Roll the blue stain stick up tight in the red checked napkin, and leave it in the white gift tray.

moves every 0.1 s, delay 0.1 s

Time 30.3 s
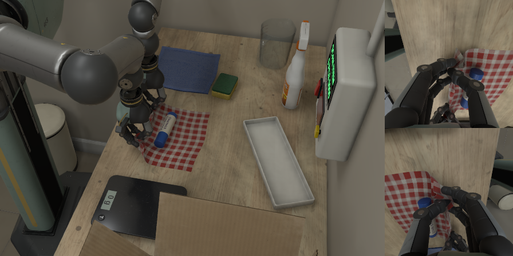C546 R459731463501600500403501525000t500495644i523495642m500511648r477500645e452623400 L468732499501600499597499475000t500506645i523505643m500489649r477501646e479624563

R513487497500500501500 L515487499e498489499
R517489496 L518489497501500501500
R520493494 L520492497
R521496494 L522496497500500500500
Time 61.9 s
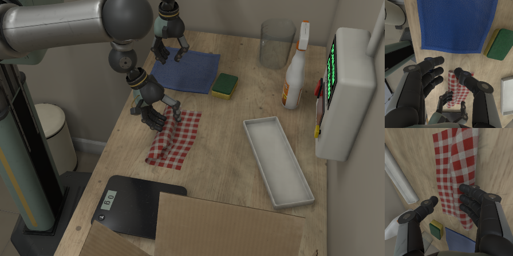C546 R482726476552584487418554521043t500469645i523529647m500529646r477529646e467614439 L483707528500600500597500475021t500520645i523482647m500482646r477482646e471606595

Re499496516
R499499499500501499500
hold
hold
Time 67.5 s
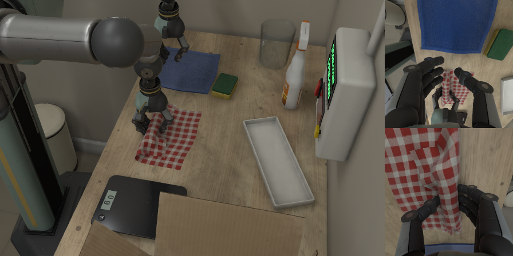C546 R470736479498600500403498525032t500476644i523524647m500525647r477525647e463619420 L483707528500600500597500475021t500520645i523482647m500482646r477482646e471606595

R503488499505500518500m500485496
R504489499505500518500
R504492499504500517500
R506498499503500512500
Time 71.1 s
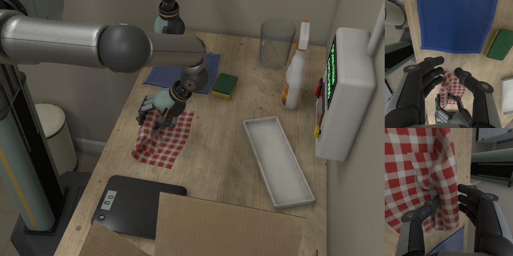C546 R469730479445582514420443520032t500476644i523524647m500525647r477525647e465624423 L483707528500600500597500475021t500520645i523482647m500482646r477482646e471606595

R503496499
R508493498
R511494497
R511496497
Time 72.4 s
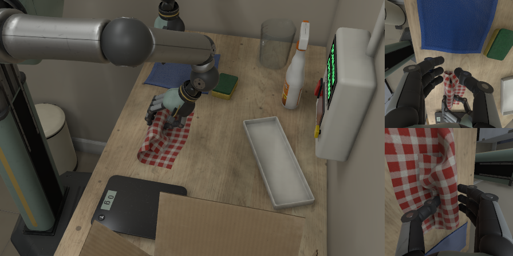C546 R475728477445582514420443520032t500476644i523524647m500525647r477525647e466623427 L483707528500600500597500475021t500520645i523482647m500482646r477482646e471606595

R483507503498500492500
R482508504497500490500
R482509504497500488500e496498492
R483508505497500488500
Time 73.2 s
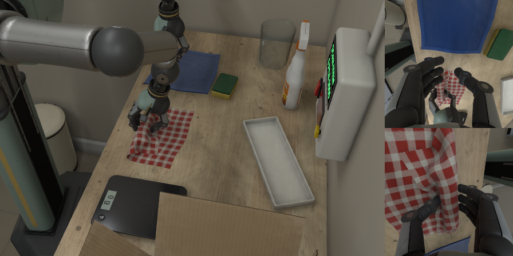C546 R464736481473596507407472524032t500476644i523524647m500525647r477525647e463622418 L483707528500600500597500475021t500520645i523482647m500482646r477482646e471606595

R497500500499500495500
Ri500487496
R499501500
Rt500524491
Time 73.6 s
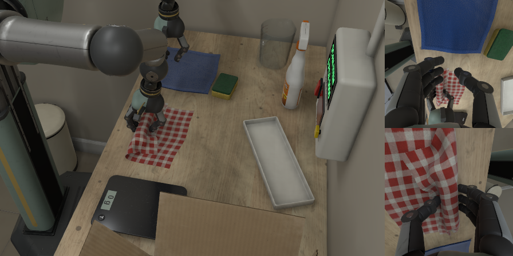C546 R463736481481598505405480524031t500476644i523524647m500525647r477525647e462622418 L483707528500600500597500475021t500520645i523482647m500482646r477482646e471606595

hold
Rt500520493i500489497m500488496r500489497
Rt500508498i500496499m500496499r500496499
Rt500496501i500503500m500503500r500502500
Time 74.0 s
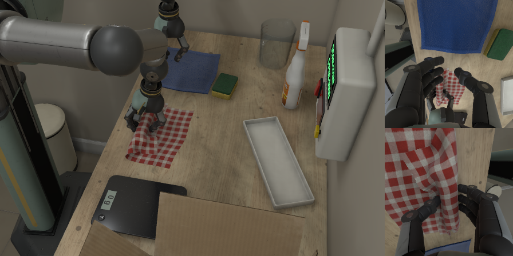C546 R463736481481598505405480524031t500476644i523524647m500525647r477525647e462622418 L483707528500600500597500475021t500520645i523482647m500482646r477482646e471606595

Rt500494501i500505500m500504500r500504500
Rt500493501i500505500m500505500r500504500
Rt500492501
Rt500492501i500501500m500501500r500501500
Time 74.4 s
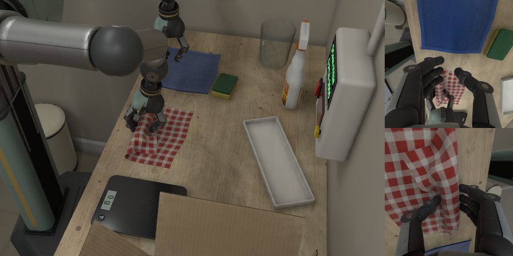C546 R463736481481598505405480524037t500474644i523528647m500528647r477528647e462622418 L483707528500600500597500475021t500520645i523482647m500482646r477482646e471606595

Rt500492501
hold
R499500500t500493501
R499497501499500495500
R498492503497500488500
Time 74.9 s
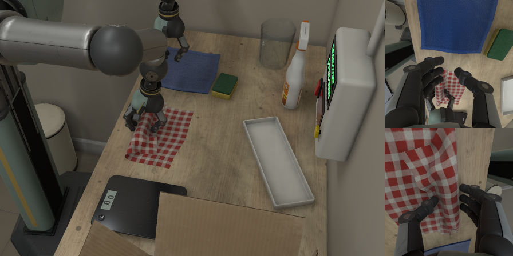C546 R463736481482598505405481524044t500468645i523529647m500529647r477529647e462622418 L483707528500600500597500475021t500520645i523482647m500482646r477482646e471606595

R497488504496500484500t500499500
R497487502495500483500t500503500
R499487501495500483500t500504500e504485521
R500487501495500482500e505485526
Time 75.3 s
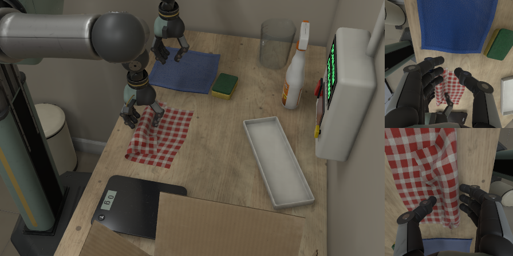C546 R463731482506600498403506525046t500466645i523529647m500529647r477529647e463617422 L483707528500600500597500475021t500520645i523482647m500482646r477482646e471606595

R501489500495500482500e506488530
R501490499496500482500e506490535
R501491499496500483500
R502493499495500483500
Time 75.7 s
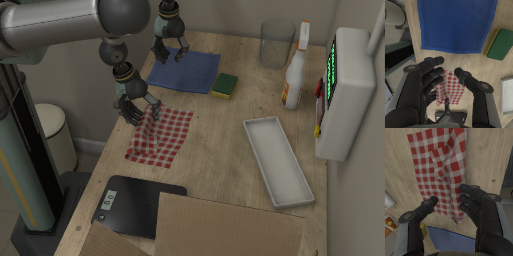C546 R464727481532594492409533523043t500468645i523529647m500529647r477529647e465611436 L483707528500600500597500475021t500520645i523482647m500482646r477482646e471606595

R502496500496500485500e501497556
R502499500497500486500e497496560
R501503499498501490500
R499506500e500506519
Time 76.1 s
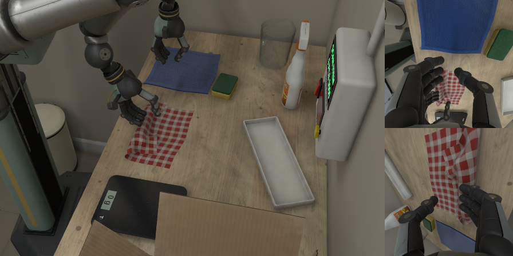C546 R466726481552584487418553521043t500469645i523529647m500529647r477529647e466609460 L483707528500600500597500475021t500520645i523482647m500482646r477482646e471606595

R506506497499500498500e502504500
R515503494499500497500m500501500e502502491
R520503493498500494500e502505498
R521503493497500490500i500504501m500504501r500503501e501510515
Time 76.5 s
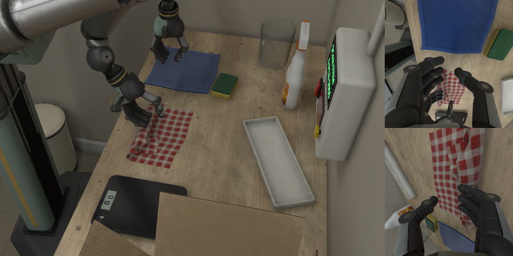C546 R470727480556582486421558520040t500469645i523526646m500526646r477526646e466610464 L483707528500600500597500475021t500520645i523482647m500482646r477482646e471607595

R519502494497500488500m500505501r500504501e500513524
R518501495497500488500i500506501r500505501e499513525
R512503496498500491500m500506500
R505503497i500506501m500507501r500506501
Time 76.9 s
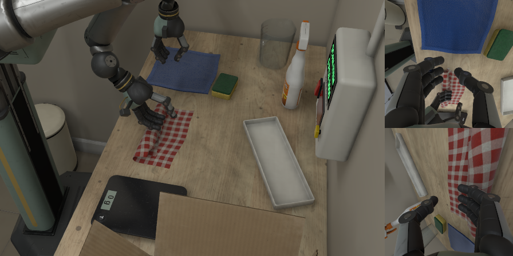C546 R479726478568571483431570517040t500469645i523526646m500526646r477526646e466614472 L483707528500600500597500475021t500520645i523482647m500482646r477482646e471606595

R501504498i500507501
R500504498500501499500m500507501r500507501
Ri500507501m500507501
R500505499i500507501m500508501
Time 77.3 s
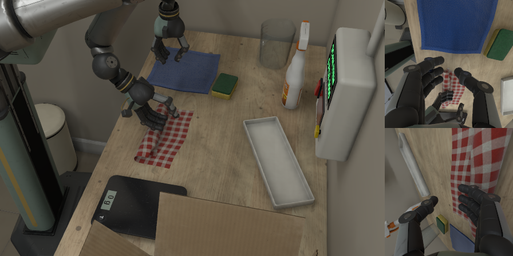C546 R480726478569570483432571517041t500469645i523527647m500527646r477527647e466614473 L483707528500600500597500475021t500520645i523482647m500482646r477482646e471607595

R508506497499500497500i500507501r500507501
R517507494499500496500i500508500r500507500
R520508493499501495500r500507500
R521508492499501494500m500507501
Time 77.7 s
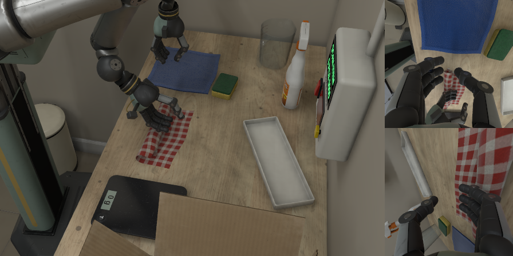C546 R485726476571568482434573517043t500469645i523529647m500529647r477529647e466615472 L483707528500600500597500475021t500520645i523482647m500482646r477482646e471607595

R521508493499500495500m500506500
R519507493498500495500i500506501
R511505494i500505501
Rm500502500r500502500
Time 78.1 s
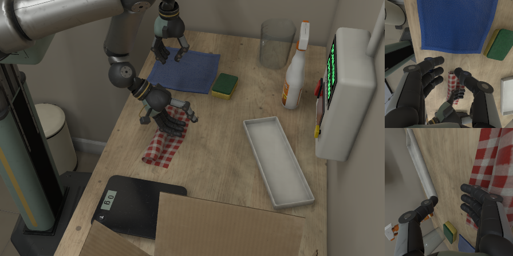C546 R495728474575564481438577515047t500469645i523532647m500533647r477532647e467617468 L483707528500600500597500475021t500520645i523482647m500482646r477482646e471607595

R499503498i500501500m500501499
Rm500500499r500501500
R498502498500500498500i500499500m500499500r500499500
R498495498
R497487499500500499500i500498499m500499500r500499500
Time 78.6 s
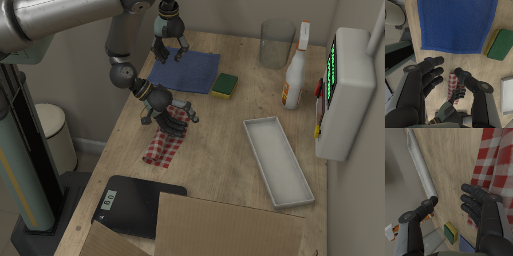C546 R495728474575563481439577516046t500469645i523533647m500531646r477532647e467617468 L483707528500600500597500475021t500520645i523482647m500482646r477482646e471606595

R487482501501500504500m500498500r500498500
R475483505502500510500i500497500r500498500e495471480
R469490506503500514500i500498500m500498500r500498500e494474476
R469498506504500515500
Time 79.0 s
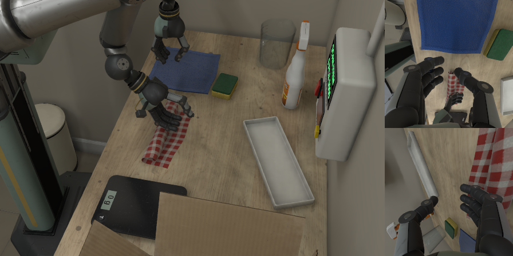C546 R490722475570569482433573517045t500469645i523530647m500530647r477531647e466608464 L483707528500600500597500475021t500520645i523482647m500482646r477482646e471606595

R480508504503500510500
R492515502
R498514501
R500509500
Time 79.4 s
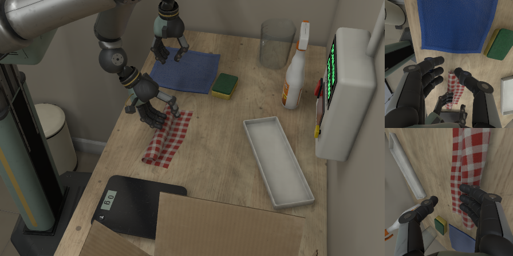C546 R481725477560579485424561519043t500469645i523529647m500529647r477530647e466607458 L483707528500600500597500475021t500520645i523482647m500482646r477482646e471606595

R506505498500500499500
R514503495499500496500
R518503494498501492500i500504501m500504501r500505501
R517502494497501489500i500505501m500505501
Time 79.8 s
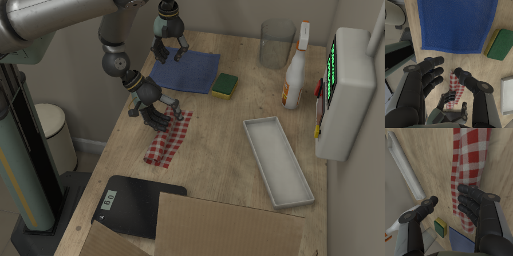C546 R484726476562577484425564519040t500469645i523526646m500526646r477525646e466609457 L483707528500600500597500475021t500520645i523482647m500482646r477482646e471606595

R516501495497500487500i500506501m500506501r500506501
R516500495497500487500i500507501m500507501r500507501
R519503495498500490500i500507501r500507501
R520505494498500493500i500507501m500507501r500507501
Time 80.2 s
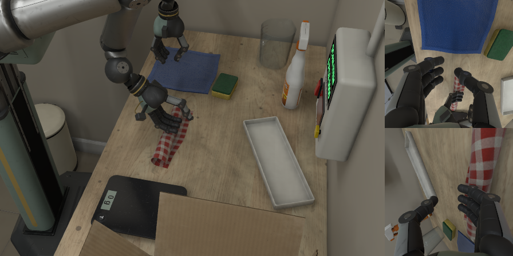C546 R492725474573566481436576516040t500469645i523526646m500526646r477526646e467614467 L483707529500600500597500475021t500520645i523482647m500482646r477482646e471606595

R520507493499500494500i500508501m500508501r500508501
R518507494499500495500i500509501
R510506496m500509501r500508501
Ri500509501m500508501
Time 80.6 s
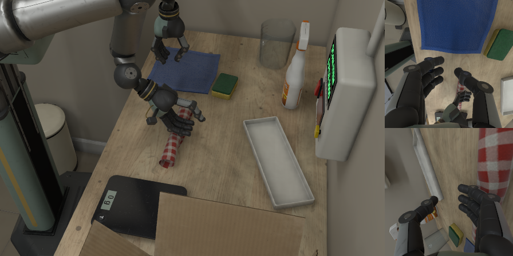C546 R501726472578560480442580514041t500469645i523527646m500527646r477528647e468616465 L483707528500600500597500475021t500520645i523482647m500482646r477482646e471607595

R497504499500500498500r500507501
Rm500507501
hold
Rt500499499i500509500m500508500r500506499
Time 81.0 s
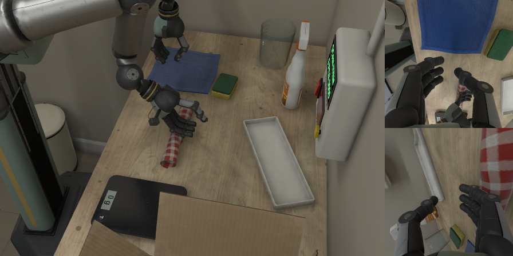C546 R501726472578559480442580514043t500469645i523529647m500529647r477530647e468616465 L483707528500600500597500475021t500520645i523482647m500482646r477482646e471606595

R498500499500501500500t500496500i500513500m500512500r500510500
R496494499501501502500t500492500i500518499m500516499r500515499
R494492499502500507500t500490500i500520499m500519499r500518499
R492492500503500512500i500516498m500515498r500514498e496477456
